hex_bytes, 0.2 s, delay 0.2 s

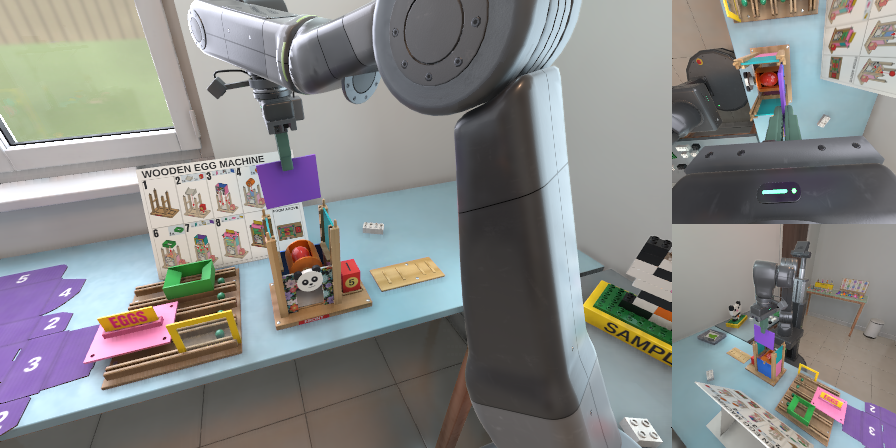R -102 214 552, 6 100 2, -28 0 96, 3. Base. Camera 1303, -2 54 84, 100 3 0

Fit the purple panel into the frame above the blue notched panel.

8107FC83C800800800FFF800800800
